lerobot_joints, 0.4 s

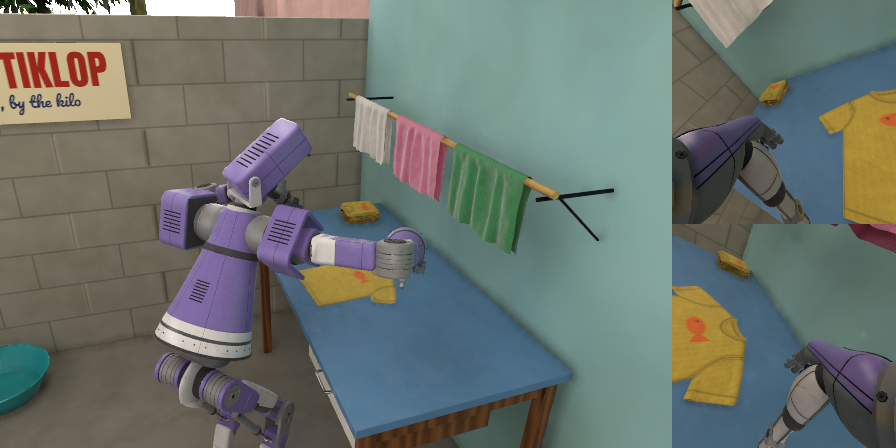R joints 74 105 -59 121 68 -38 36, 429 -430 927, 4 -1 -100, 100 -6 4, 96, tips 15 -12 123, 21 106 124, 4 106 125, -13 107 122. L joints 106 36 -71 122 49 -98 76, 501 66 976, 0 0 -100, -100 0 0, 96, tips 15 12 123, 21 -106 124, 4 -106 125, -12 -107 122. Torso joints 391. Base. Camera -1021 -858 1804, 82 40 -42, 45 -89 3
{"right_j1.pos": 73.7, "right_j2.pos": 104.6, "right_j3.pos": -59.2, "right_j4.pos": 121.1, "right_j5.pos": 68.4, "right_j6.pos": -37.9, "right_j7.pos": 36.5, "right_grip.pos": 100, "right_thumb_x.pos": 15.0, "right_thumb_y.pos": -12.0, "right_thumb_z.pos": 123.1, "right_index_x.pos": 21.1, "right_index_y.pos": 105.7, "right_index_z.pos": 124.2, "right_middle_x.pos": 4.0, "right_middle_y.pos": 106.3, "right_middle_z.pos": 125.3, "right_ring_x.pos": -12.5, "right_ring_y.pos": 106.7, "right_ring_z.pos": 121.6, "left_j1.pos": 105.8, "left_j2.pos": 36.4, "left_j3.pos": -71.1, "left_j4.pos": 122.1, "left_j5.pos": 49.2, "left_j6.pos": -97.9, "left_j7.pos": 75.9, "left_grip.pos": 100, "left_thumb_x.pos": 15.1, "left_thumb_y.pos": 12.0, "left_thumb_z.pos": 123.1, "left_index_x.pos": 21.1, "left_index_y.pos": -105.7, "left_index_z.pos": 124.2, "left_middle_x.pos": 4.0, "left_middle_y.pos": -106.3, "left_middle_z.pos": 125.3, "left_ring_x.pos": -12.5, "left_ring_y.pos": -106.8, "left_ring_z.pos": 121.6, "t1.pos": 390.5, "forward.pos": 0.0, "left.pos": 0.0, "turn_left.pos": 0.0}

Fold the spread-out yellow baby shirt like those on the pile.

{"right_j1.pos": 83.9, "right_j2.pos": 92.4, "right_j3.pos": -62.5, "right_j4.pos": 118.6, "right_j5.pos": 78.4, "right_j6.pos": -46.1, "right_j7.pos": 15.0, "right_grip.pos": 100, "right_thumb_x.pos": 14.9, "right_thumb_y.pos": -12.0, "right_thumb_z.pos": 123.1, "right_index_x.pos": 21.1, "right_index_y.pos": 105.6, "right_index_z.pos": 124.3, "right_middle_x.pos": 3.9, "right_middle_y.pos": 106.3, "right_middle_z.pos": 125.3, "right_ring_x.pos": -12.6, "right_ring_y.pos": 106.7, "right_ring_z.pos": 121.6, "left_j1.pos": 105.9, "left_j2.pos": 36.3, "left_j3.pos": -71.0, "left_j4.pos": 122.1, "left_j5.pos": 49.3, "left_j6.pos": -98.0, "left_j7.pos": 75.9, "left_grip.pos": 100, "left_thumb_x.pos": 15.1, "left_thumb_y.pos": 12.0, "left_thumb_z.pos": 123.1, "left_index_x.pos": 21.1, "left_index_y.pos": -105.7, "left_index_z.pos": 124.2, "left_middle_x.pos": 4.0, "left_middle_y.pos": -106.3, "left_middle_z.pos": 125.3, "left_ring_x.pos": -12.5, "left_ring_y.pos": -106.8, "left_ring_z.pos": 121.6, "t1.pos": 389.6, "forward.pos": -0.1, "left.pos": 0.2, "turn_left.pos": 0.0}
